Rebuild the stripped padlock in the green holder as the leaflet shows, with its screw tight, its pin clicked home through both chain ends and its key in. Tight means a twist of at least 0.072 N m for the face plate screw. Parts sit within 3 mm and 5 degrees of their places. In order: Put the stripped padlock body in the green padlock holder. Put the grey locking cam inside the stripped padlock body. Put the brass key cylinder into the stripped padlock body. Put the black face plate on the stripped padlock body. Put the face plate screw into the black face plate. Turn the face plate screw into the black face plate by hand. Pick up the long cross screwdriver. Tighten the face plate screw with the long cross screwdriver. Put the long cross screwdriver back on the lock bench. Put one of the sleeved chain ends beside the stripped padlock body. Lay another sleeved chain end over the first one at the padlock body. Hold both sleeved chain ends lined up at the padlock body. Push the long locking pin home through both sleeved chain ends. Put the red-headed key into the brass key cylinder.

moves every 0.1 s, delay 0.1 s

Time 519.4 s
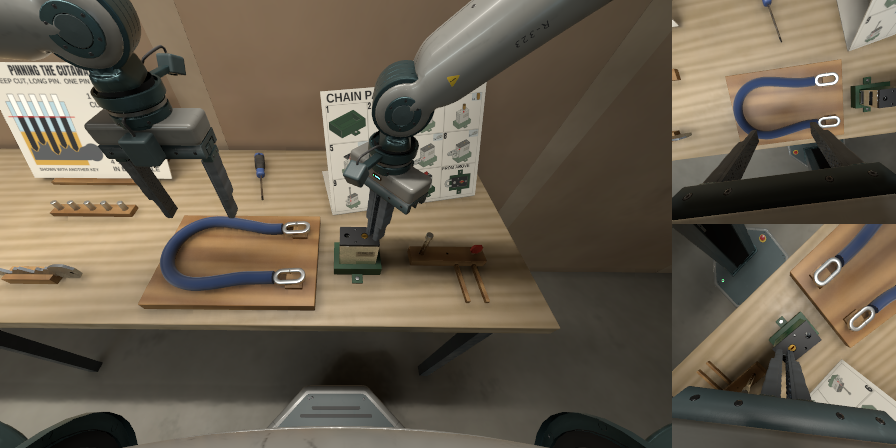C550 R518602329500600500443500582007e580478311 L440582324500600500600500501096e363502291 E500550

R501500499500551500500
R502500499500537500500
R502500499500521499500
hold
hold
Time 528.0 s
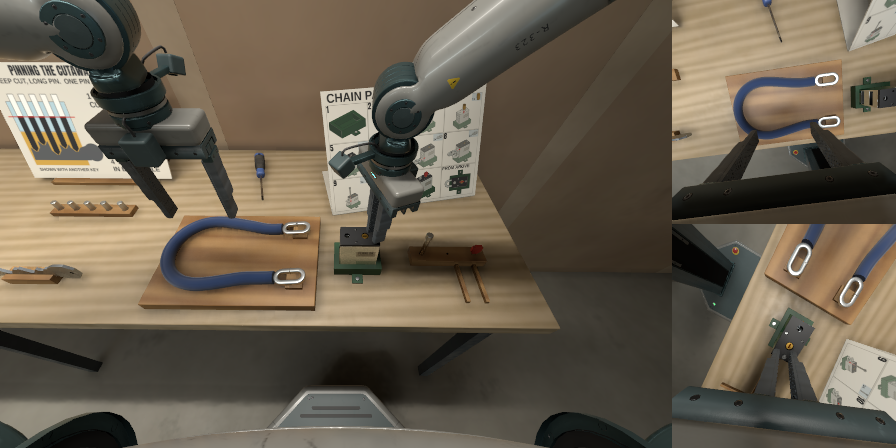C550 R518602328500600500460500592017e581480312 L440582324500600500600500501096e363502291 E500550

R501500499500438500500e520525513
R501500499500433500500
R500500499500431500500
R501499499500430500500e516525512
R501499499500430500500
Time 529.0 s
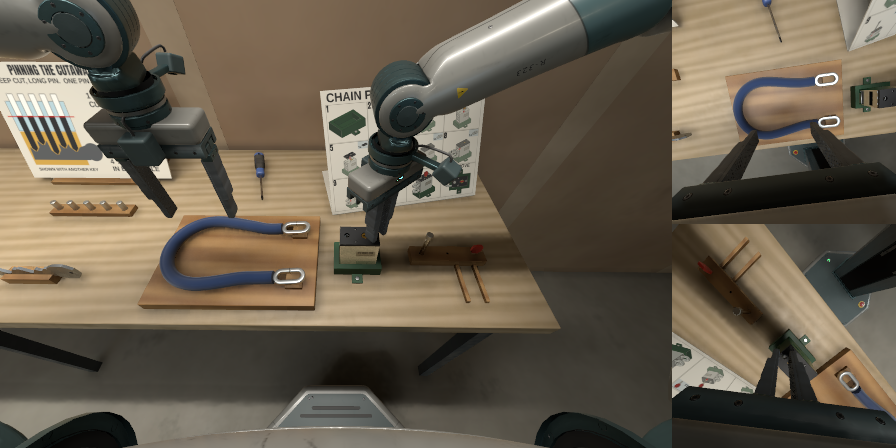C550 R518602328501600500431501428017e595498322 L440581324500600500600500501096e363502291 E500550

R501499499500430500500
R501499499500429500500e507518506
R501500499500429500500
R500500499500429500500
R500500499500430500500e506518506
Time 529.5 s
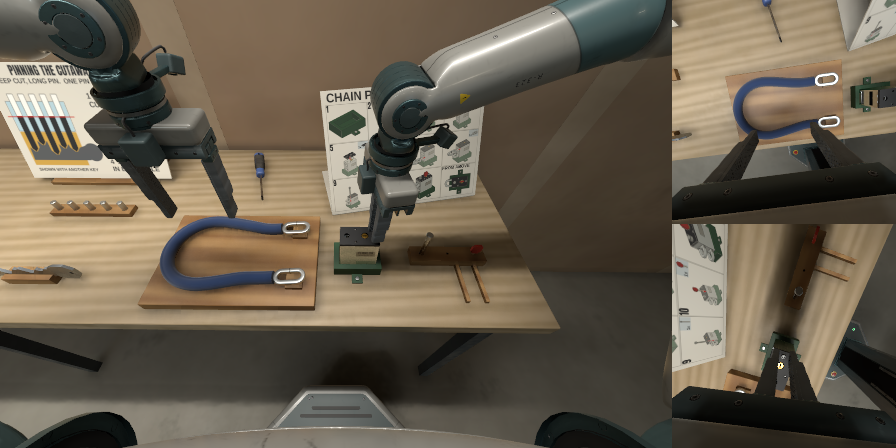C550 R518602328500600501527501404017e598506324 L440582324500600500600500501096e363502291 E500550

R500500499500430500500
R500499499500430500500
R501499499500429500500e504516504
R501499499500429500500
R501499499500430500500
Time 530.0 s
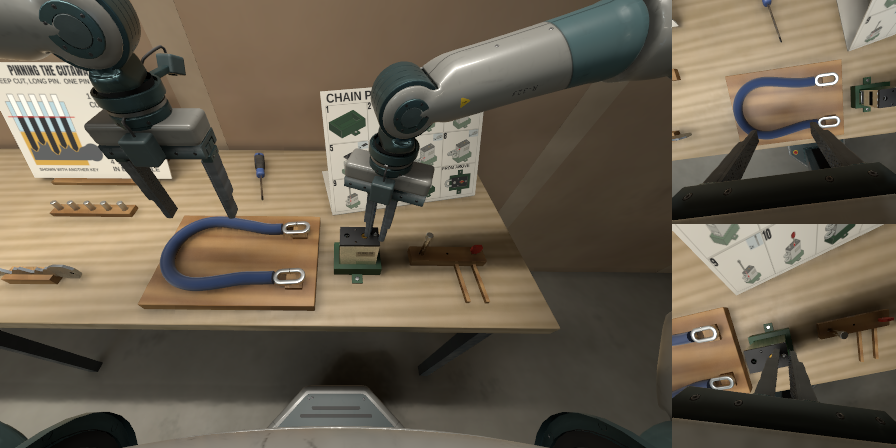C550 R518602328499600500597501474017e601514327 L440582324500600500600500501096e363502291 E500550

R501500499500432500500e502514504
R501500499501437500500
R501500499501449500500
R500499498500463500483
R500499498500479500500
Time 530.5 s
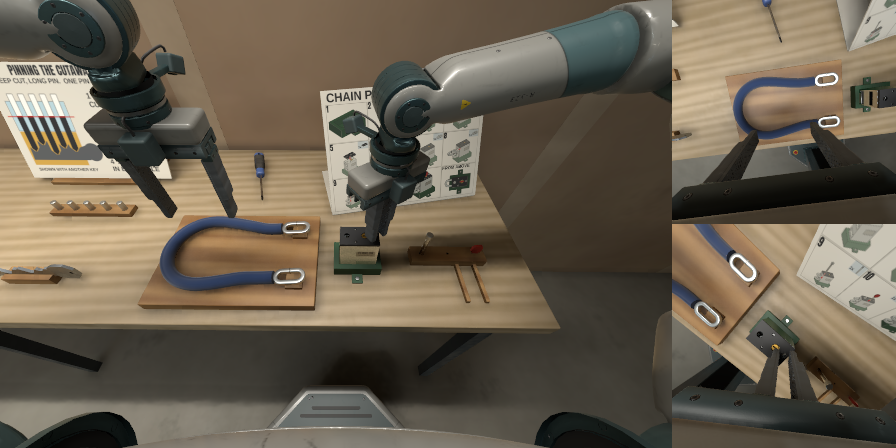C550 R518602328499600500580501561016e602519328 L440581324500600500600500501096e363502291 E500550

hold
R500499499
R500499499500501500500
R500499499500509500500
R500499499500521500500
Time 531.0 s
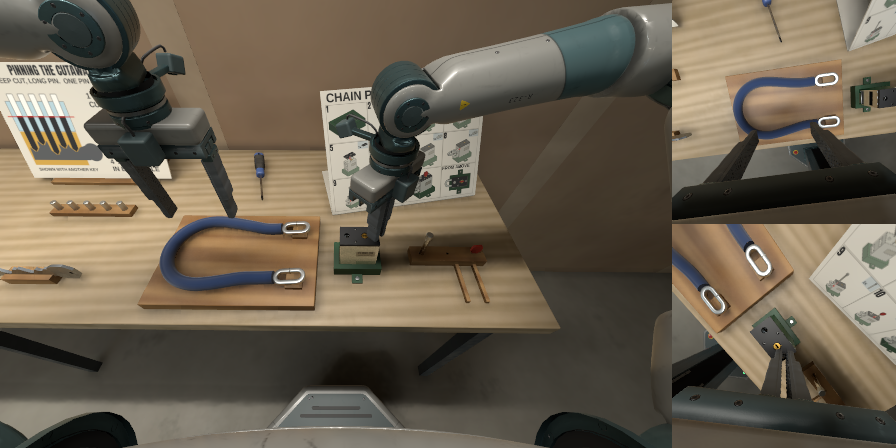C550 R518602328499600500572501570008e602521328 L440581324500600500600500501096e363502291 E500550

R500499499500537500500e498492498
R500499499500552500500
R500499499500562500500e497486497
R501499499500567500500
R501499499500569500500e496485496
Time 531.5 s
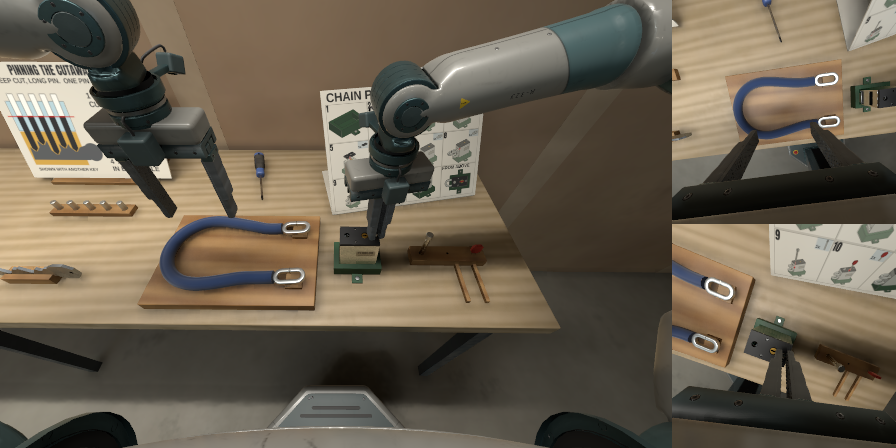C550 R518602328499600500599501513008e602517328 L440581324500600500600500501096e363502291 E500550

R501499499500570500500
R501499499500571500500e494485496
R501499499500571499500
R502499499500571499500e493483496
R502499499500571499500
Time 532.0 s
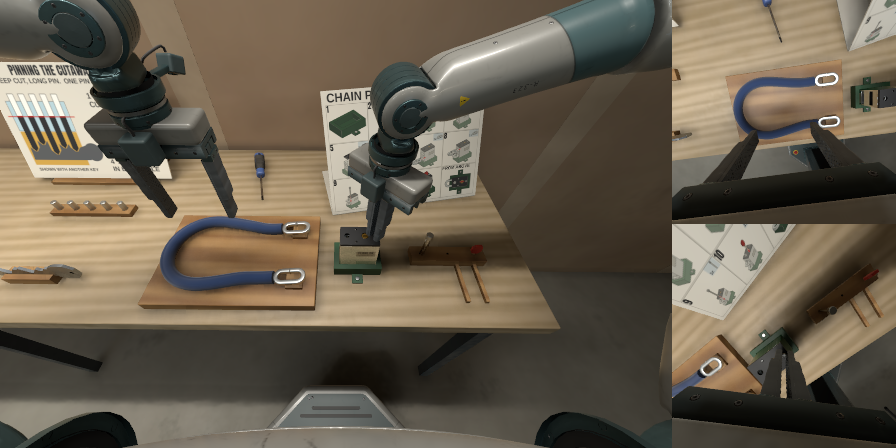C550 R518602328500600500562501421008e600511326 L440582324500600500600500501096e363502291 E500550

R502499499500571500500e493482494
R502499499500570500500
R502499498500570500500
R502499498500570499500e491481494
R502499498500571499500
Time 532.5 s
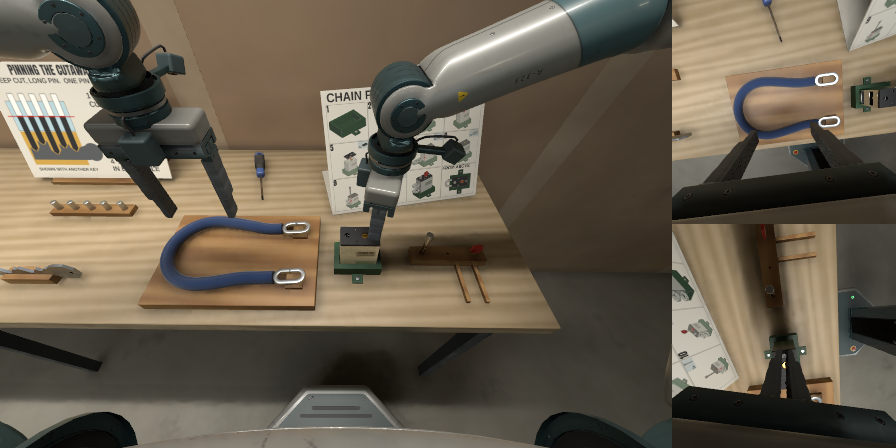C550 R518602329500600500463500407008e597504324 L440581324500600500600500501096e363502291 E500550

R502499498500571499500e488478493
R502499497500571500500
R502499497500570500500e487478492
R502499497499570500500
R501499497499570500500
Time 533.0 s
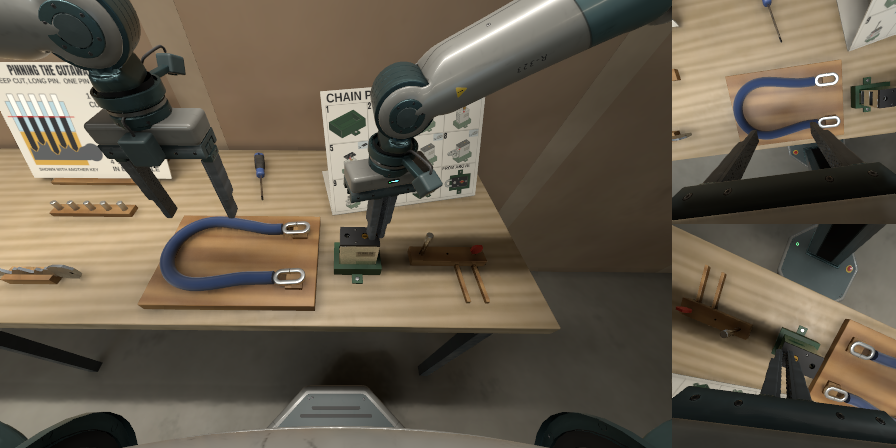C550 R518603329500600500401500484008e593495320 L440582324500600500600500501096e363502291 E500550

R501499497499571500500e482477489
R501499497500570499500
R501499497499568499500
R500499497499563499500
R500499498499551500500
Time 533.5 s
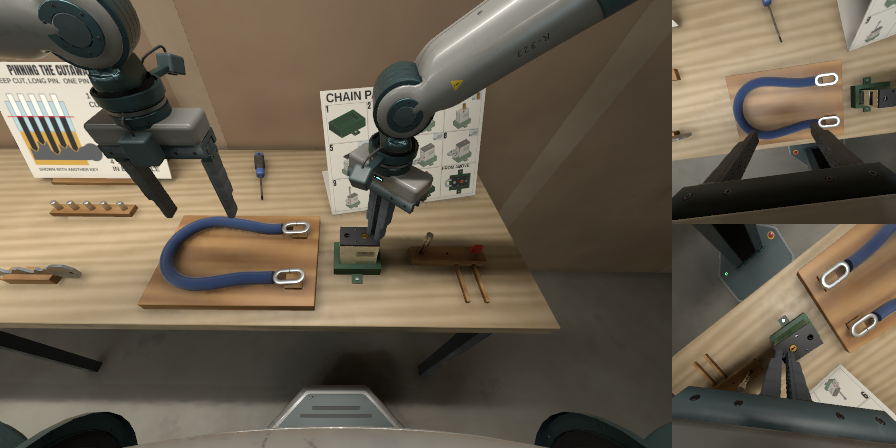C550 R519602329500600500435500576008e586484315 L440581324500600500600500501096e363502291 E500550

R500499498500537500500
R500499498500521500500
R500499498500510500500
hold
hold
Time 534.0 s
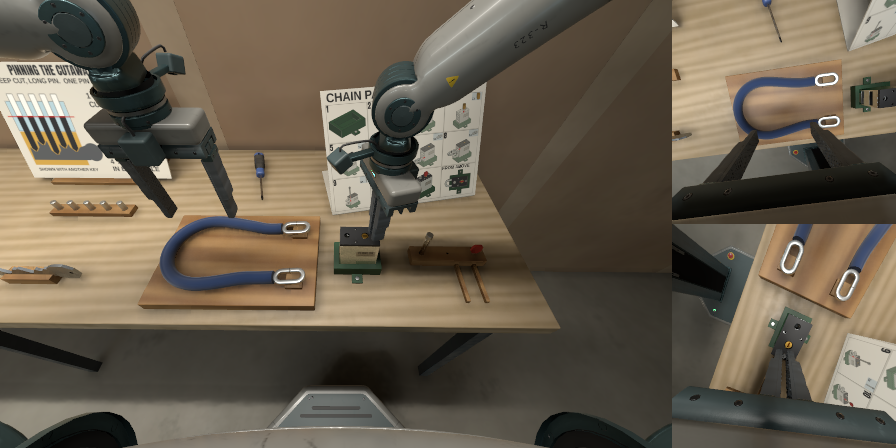C550 R519602328500600499474501596008e580479312 L440581324500600500600500501096e363502291 E500550

hold
R500499498500499500510
R500499498500499500509
hold
hold
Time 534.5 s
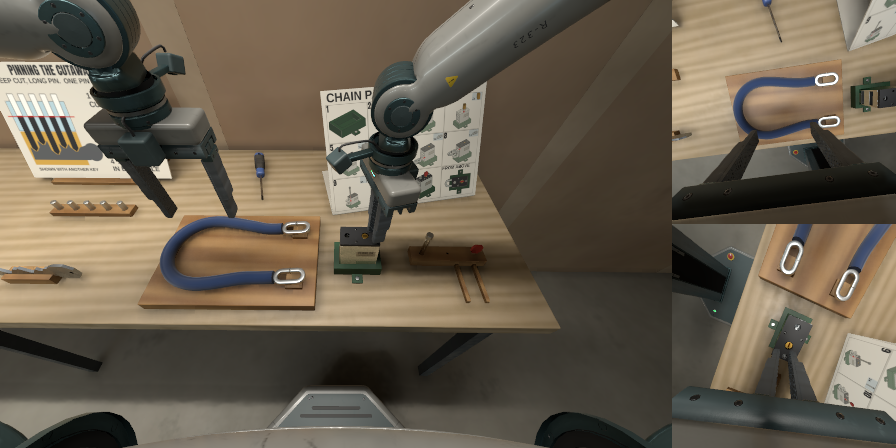C550 R518602328500600499474501596017e580479312 L440581324500600500600500501096e363502291 E500550

R501499500500495501500
R501499499500486501500
R501499499500471501500
R501500498500455500500
R500500499500442500500
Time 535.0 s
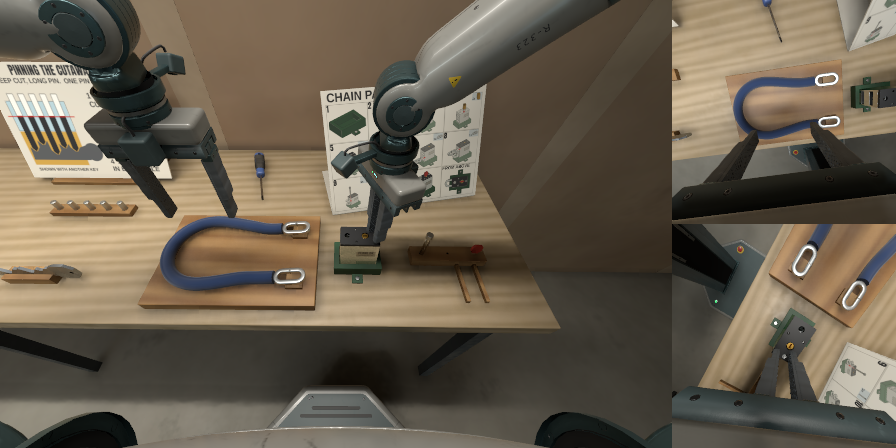C550 R518602328500600499454501589017e583481313 L440581324500600500600500501096e363502291 E500550

R501500499500435500500e519525514
R501499500500431501500
R501499499500430501500
R501499499500430501500e516525512
R501500499500430501500
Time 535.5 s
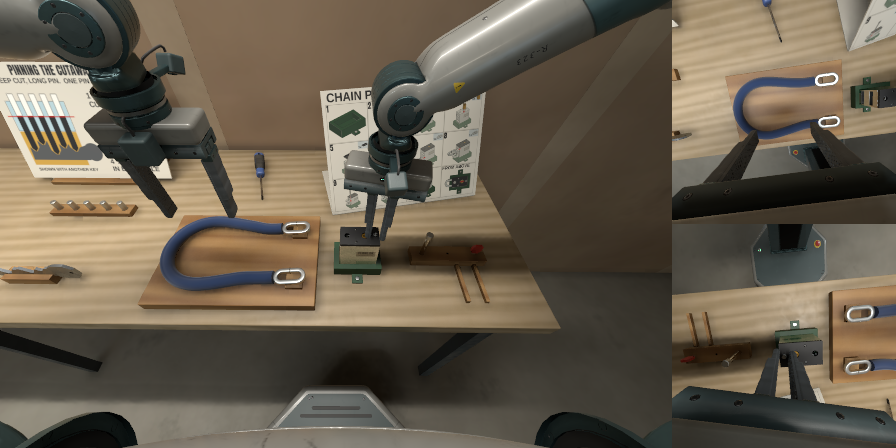C550 R518602328500600499401500513017e590491318 L440581324500600500600500501096e363502291 E500550

R500500499500429501500
R500500499500429501500e510523509
R501500499500429501500
R501499499500430500500
R501499499500430500500e508520508
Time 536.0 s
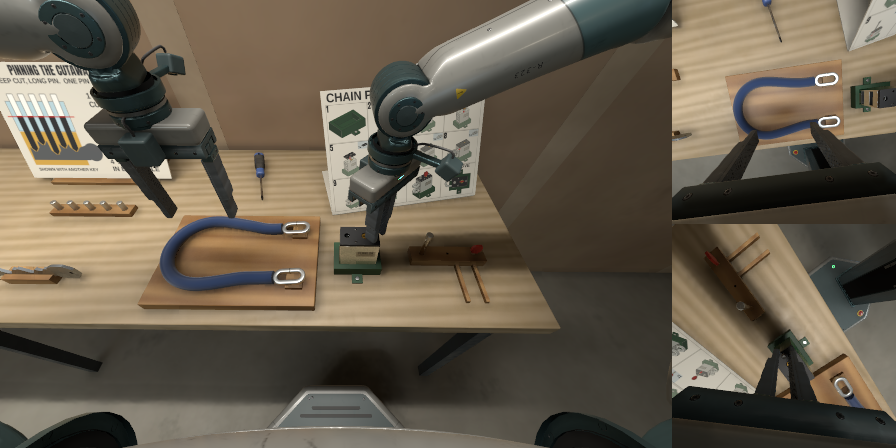C550 R518602328500600499439499421017e596500322 L440582324500600500600500501096e363502291 E500550

R501499499500430500500
R500500499500429501500e506517506
R500500498500429501500
R500499499500429501500
R501499499500430500500e505519506
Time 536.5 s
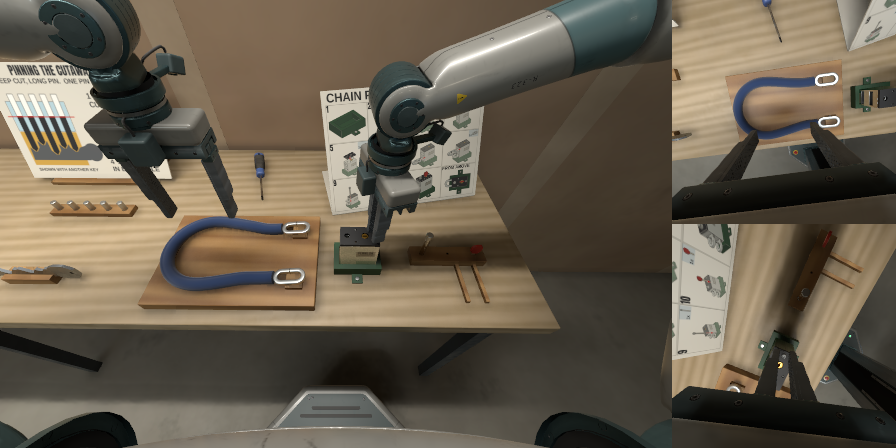C550 R518602328500600500537499407017e598508325 L440582324500600500600500501096e363502291 E500550

R501499499500430500500e504516505
R501500499500430500500
R501500499500429500500e504515504
R500500499500429500500
R500499499500431500500e503514504
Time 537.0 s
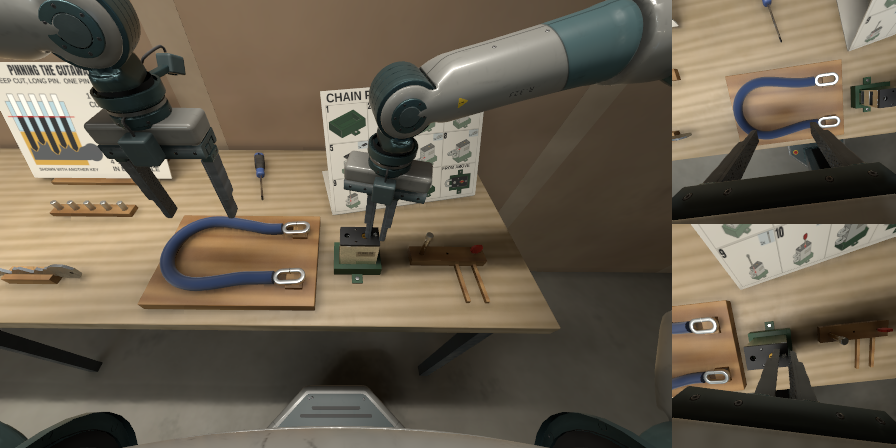C550 R518602328500600500599500485017e601515327 L440582324500600500600500501096e363502291 E500550

R500499499500434500500
R501499499500443500500e503512503
R501500499500455501500
R501499499500471500483
R500499499500485500500
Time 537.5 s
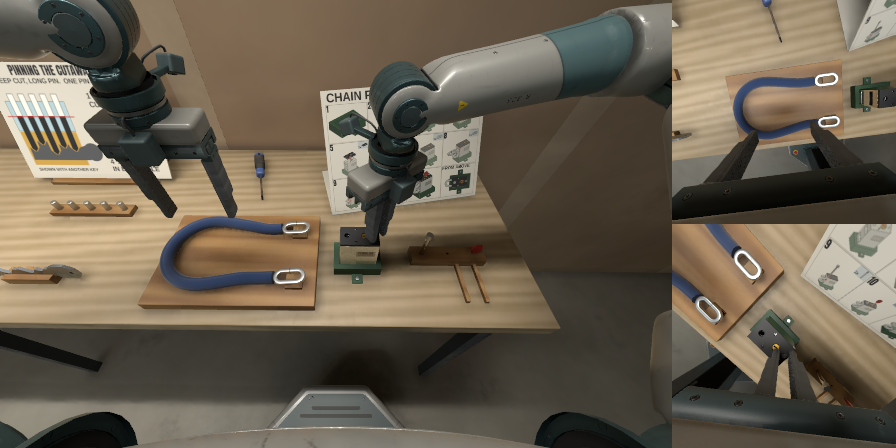C550 R518602328500600500576500565012e602521329 L440581324500600500600500501096e363502291 E500550

hold
hold
R500499499501505500500
R500499499501514500500e500496499
R500499499501529500500
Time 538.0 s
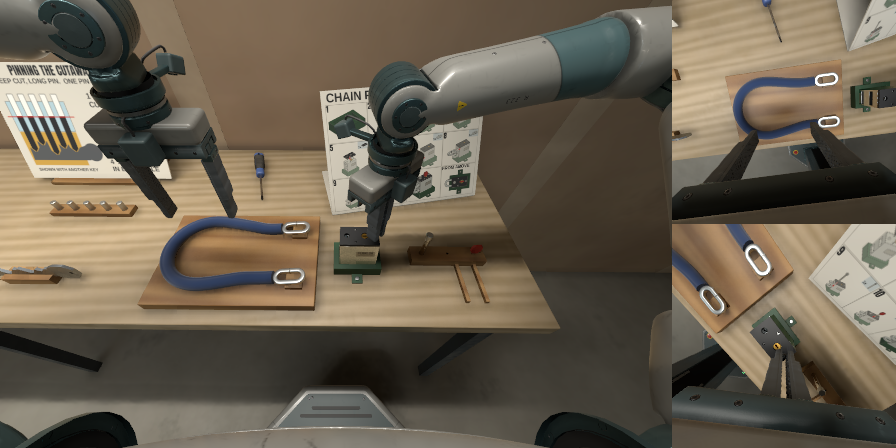C550 R518602328500600500573500569007e602521329 L440582324500600500600500501096e363502291 E500550

R500499499500545501500e499491497
R500499499500558501500
R501499499500565500500e498487497
R501499499500569500500
R501499499500570500500e495487497
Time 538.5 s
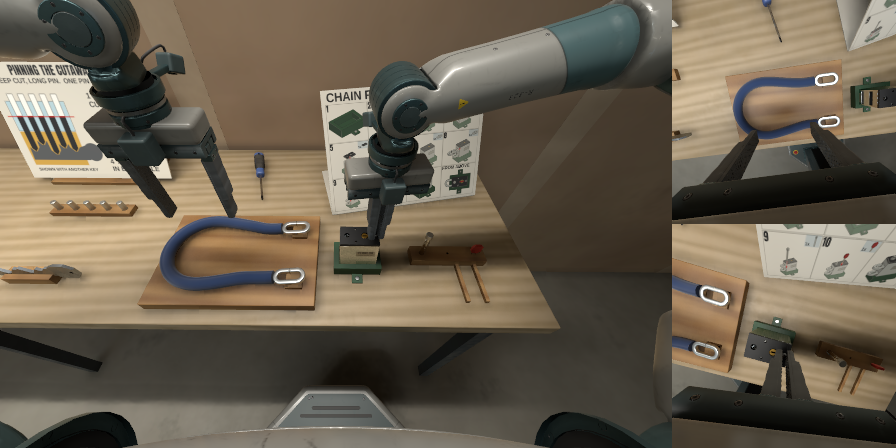C550 R518602328500600500600500503007e601517328 L440581324500600500600500501096e363502291 E500550

R501499499500571500500
R501499499500570500500e495484496
R501499499500570500500
R501499499500570500500e494483495
R501499499500571500500
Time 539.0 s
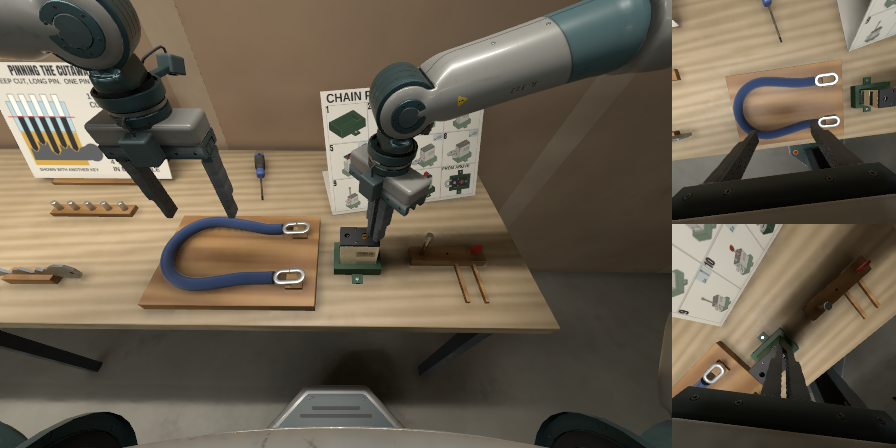C550 R518603328500600500554500416007e600511326 L440582324500600500600500501096e363502291 E500550

R501499499500571500500e493482494
R501499498500571499500
R501499498500571499500
R501499498500570499500e492483495
R501499498500570500500
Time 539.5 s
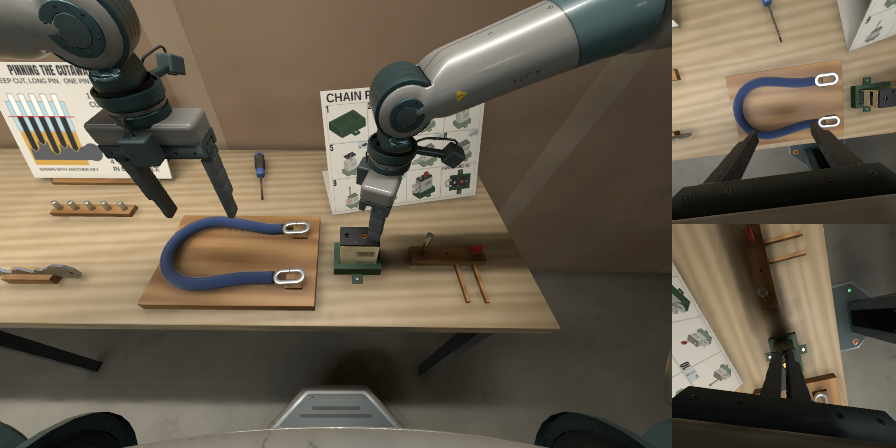C550 R518602328500600500454500411007e597504324 L440582324500600500600500501096e363502291 E500550

R501499498500570500500e490480492
R501499498500571500500
R501499498500571500500
R501499498500571500500e486478491
R501499498500570500500
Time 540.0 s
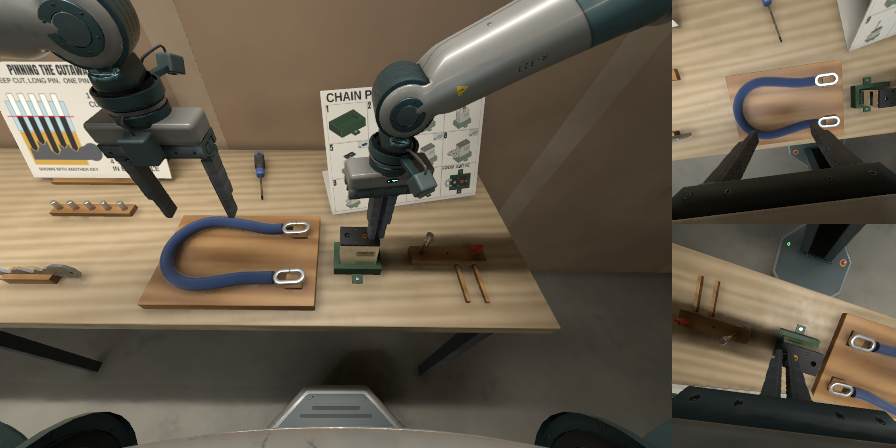C550 R518602329500600500400500495007e593495320 L440581324500600500600500501096e363502291 E500550

R500499498500570500500
R500499498499569500500e480477490
R500499498499566500500
R500499498499557500500
R500499498500545499500
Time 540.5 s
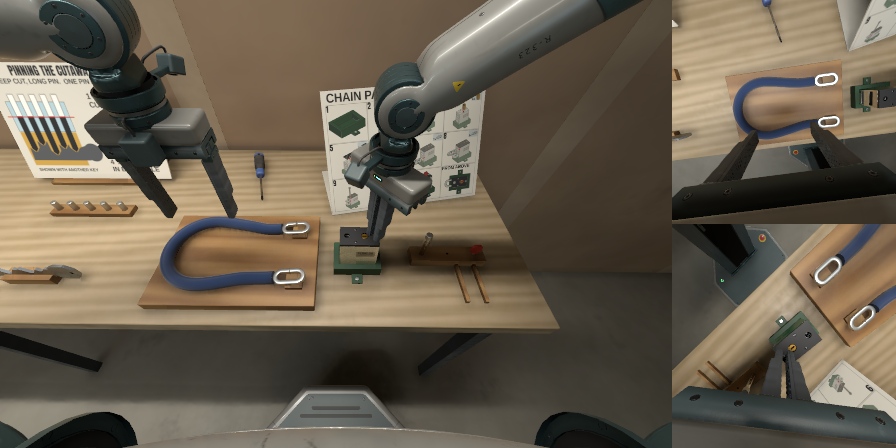C550 R518603329499600500442500582007e586485315 L440582324500600500600500501096e363502291 E500550

R500499498500529499500
R500499498500515500500
hold
hold
hold
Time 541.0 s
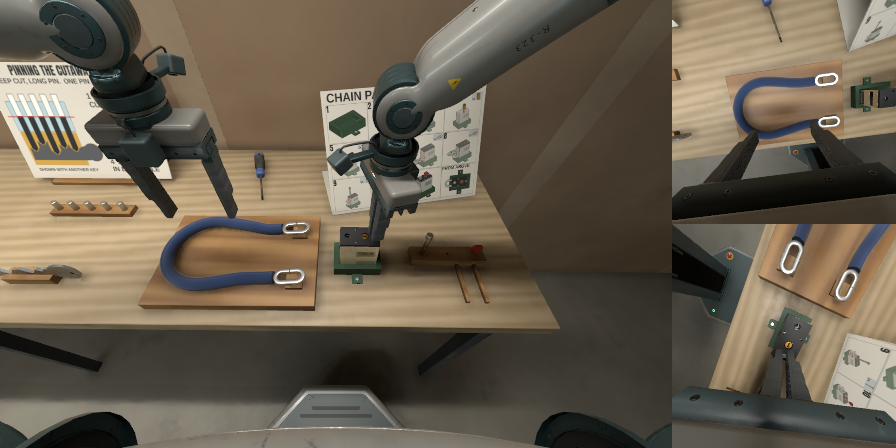C550 R518603328500600500474500596007e582480313 L440582324500600500600500501096e363502291 E500550

hold
R500499498500499500510
hold
hold
hold
R501500500500495500500
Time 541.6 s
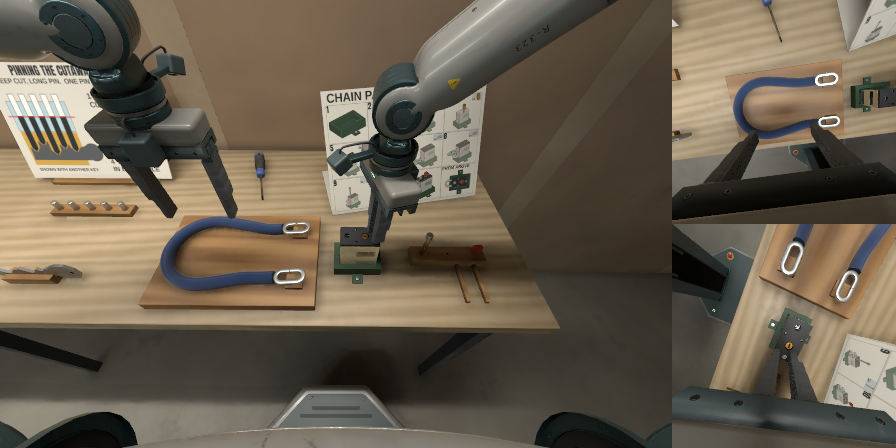C550 R518603328500600500473500596017e582480313 L440582324500600500600500501096e363502291 E500550

R501500500500486500500
R501500499500471500500
R500499499500455500500
R501499499500442500500
R501499499500435501500
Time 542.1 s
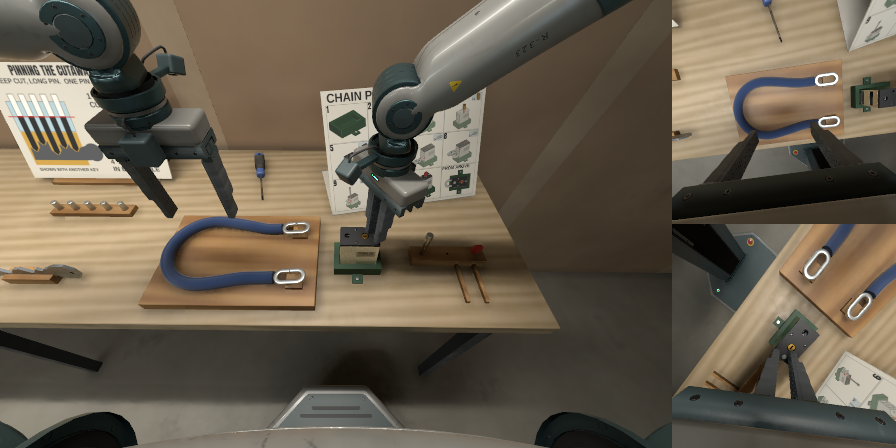C550 R518603328500600500440500580017e585483315 L440582324500600500600500501096e363502291 E500550

R501500499500432501500e518526512
R501500499500430500500
R501499499501429500500
R500499499501429500500
R501499499500430500500e512524510
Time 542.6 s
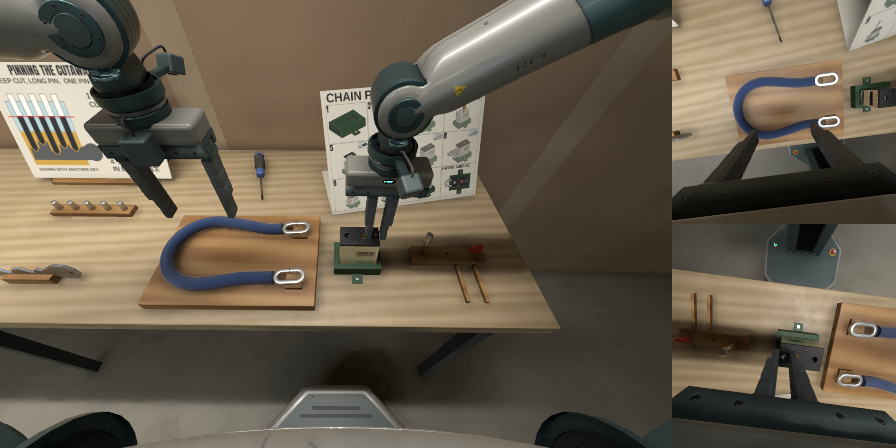C550 R518602328500600500400500492017e592494320 L440582324500600500600500501096e363502291 E500550

R501500499500430500500e510522509
R501500499500430500500
R500500499500429500500e509520508
R501499499500429500500
R500499499500429500500e507517506
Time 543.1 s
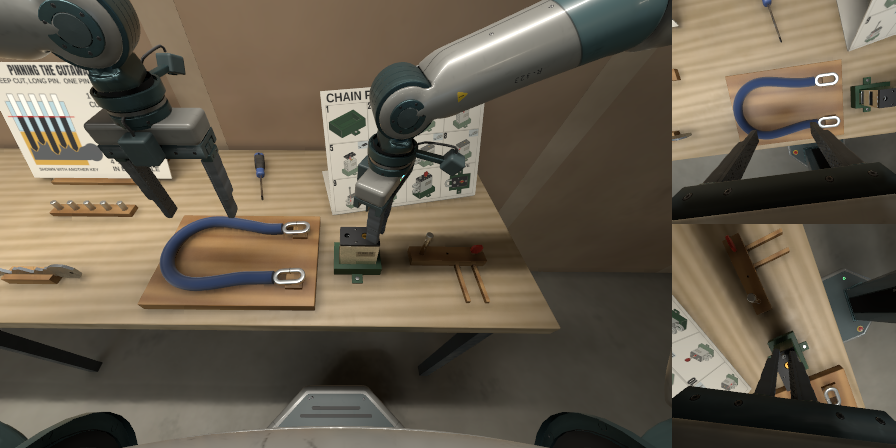C550 R518603328500600500456500410017e597503323 L440582324500600500600500501096e363502291 E500550

R500499499500430500500
R501500499500430500500
R501500499500430500500e506518506
R501500499500429500500
R501499499500429500500e504514504
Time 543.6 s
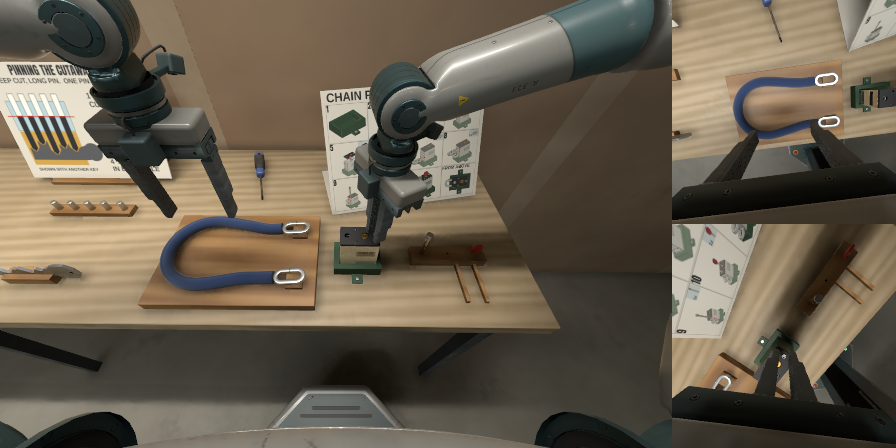C550 R518603328500600500555500417017e599511326 L440582324500600500600500501096e363502291 E500550

R500499499500429500500
R500499499500430500500
R500499499500430500500e502517505
R501500499500431500500
R501500499500434500500e502512503
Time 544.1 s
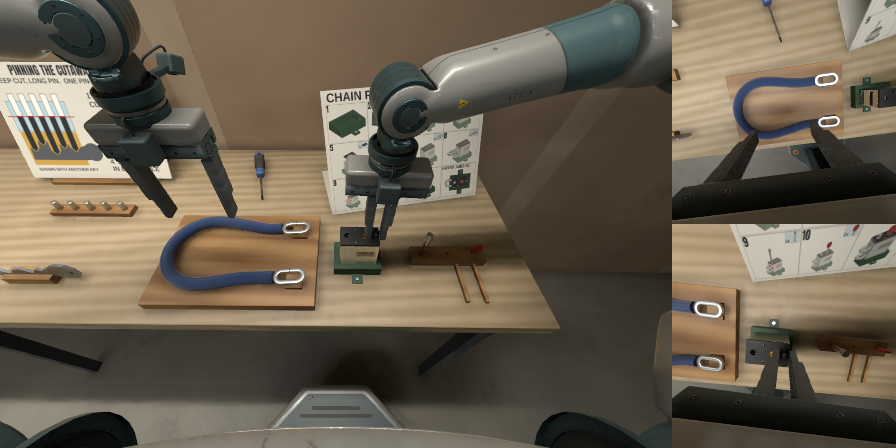C550 R518602328500600500600500506017e601517328 L440581324500600500600500501096e363502291 E500550

R501500498500442500500
R500499499500455500500
R501499499500471500483
R500499499500485500500
hold
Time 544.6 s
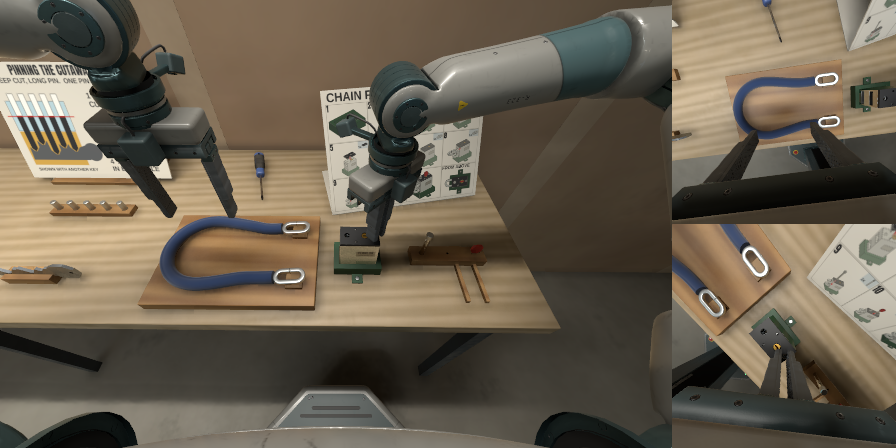C550 R518602328500600500572500569007e602521329 L440581324500600500600500501096e363502291 E500550

hold
R500500498500505500500
R500500499500515500500
R500500498500530500500e499494499
R500500498500545500500
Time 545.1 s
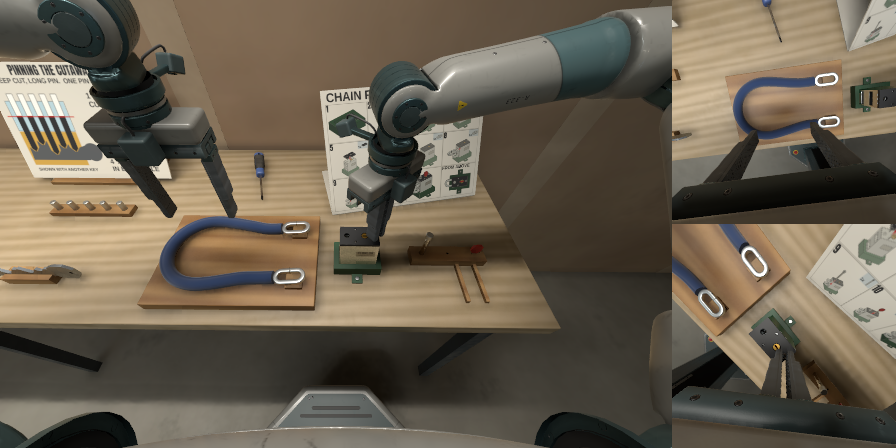C550 R518602328500600500577500564007e602521329 L440581324500600500600500501096e363502291 E500550

R500500498500557500500e498488497
R500499499500565500500
R500499499500569500500e496487497
R500499499500570500500
R500499499500571500500e497484496
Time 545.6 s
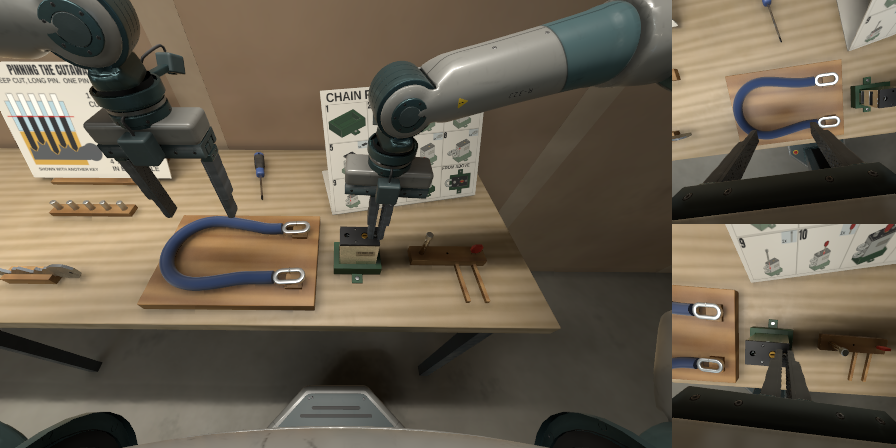C550 R518602328500600500598500483007e601516328 L440581324500600500600500501096e363502291 E500550

R500499499500571500500
R501499498500571500500
R501499498500570500500e496484495
R501499498500570500500
R501499498500570500500
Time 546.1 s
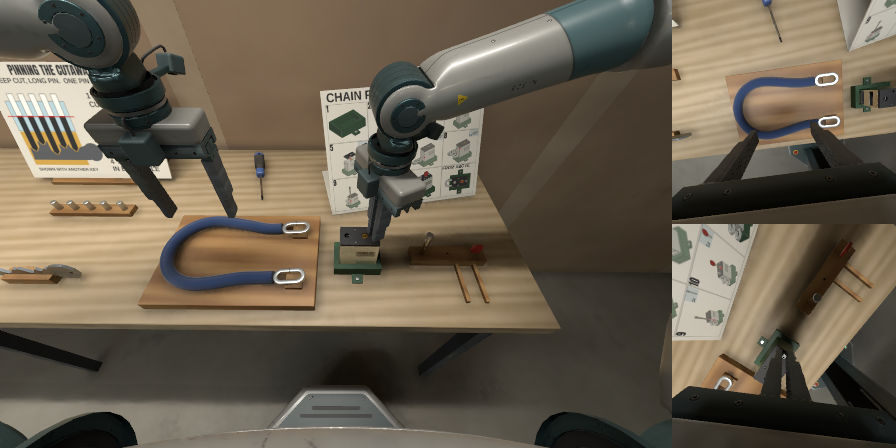C550 R518602328500600500525500403007e599508325 L440581324500600500600500501096e363502291 E500550

R501499498500571500500e493484495
R501499498500571500500
R500499498500571500500
R500499498500570500500e490482494
R500499498500570499500
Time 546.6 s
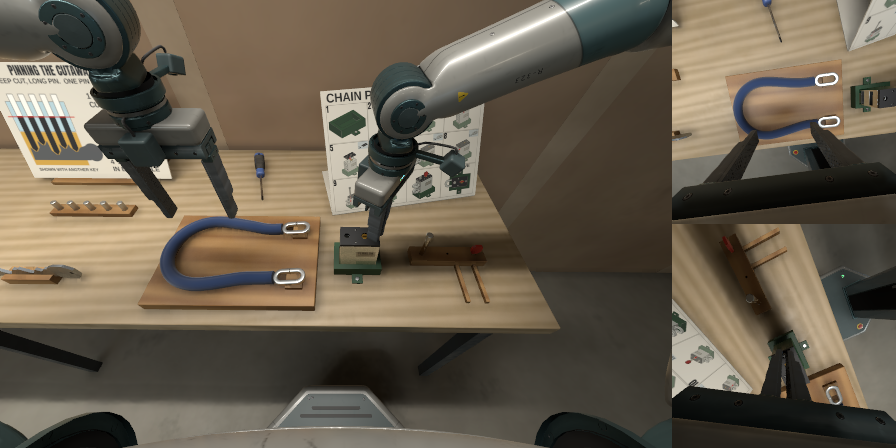C550 R518603328500600500437500423007e597503323 L440582324500600500600500501096e363502291 E500550

R500499498500570500500e487479492
R500499498500571500500
R500499498500571500500
R500499498500571500500e485478491
R500499498500570500500
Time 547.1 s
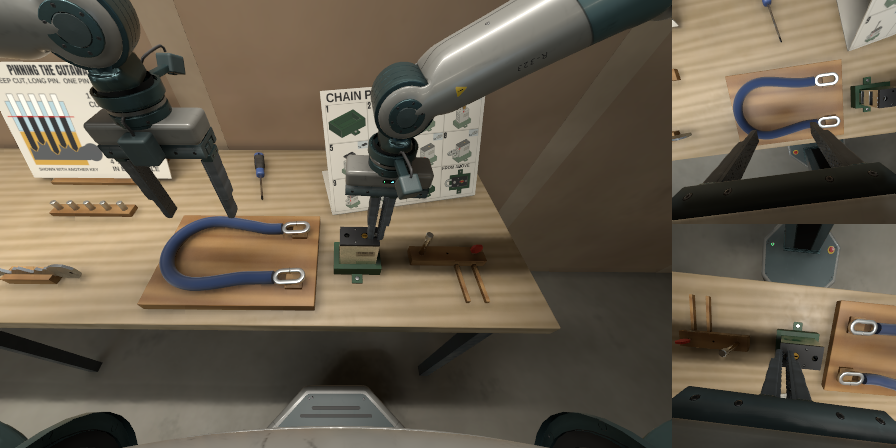C550 R518602328500600500401500515007e592494320 L440581324500600500600500501096e363502291 E500550

R500499498500569500500
R500499498499566500500e481477489
R500499498499558500500
R500499498500545500500
R500499498500529500500
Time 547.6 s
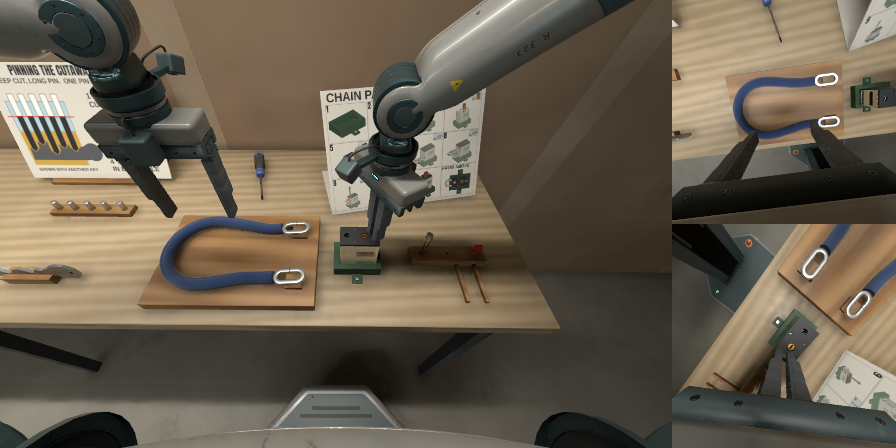C550 R518603328500600500455500590007e585484315 L440581324500600500600500501096e363502291 E500550

R500499498500515500500
hold
hold
hold
R500499498500499500514
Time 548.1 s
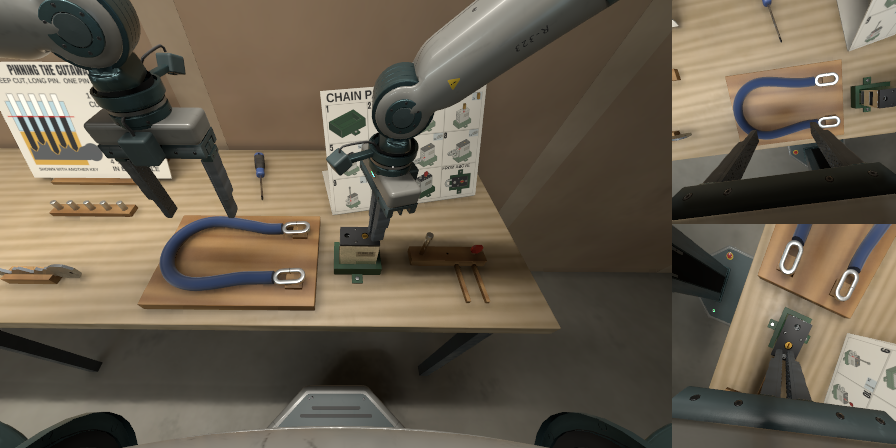C550 R518603328500600500474500596007e582480313 L440581324500600500600500501096e363502291 E500550

hold
hold
hold
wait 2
R501492499 L500502510500499500460
R502486499500498500500 L500505522500498500500
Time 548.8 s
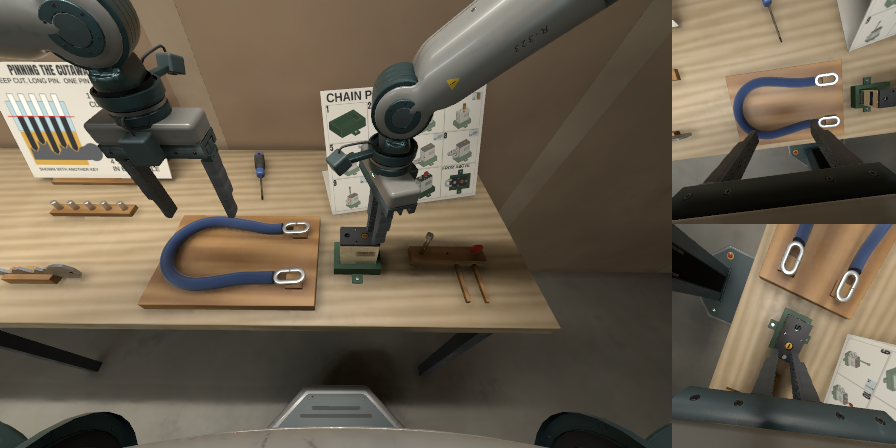C550 R518603328500600500473500596021e582480313 L440581324500600500600500501096e363502291 E500550

R510483498500486500500 L499511540500497500500
R520485497500472500500 L499516552500497500500e515510525
R529488495500459500500 L499520561500496500500e518511528
R533489495500453501500 L500520564501495500500e521512530
R534490494500451500500 L499520565501495501500e523514531
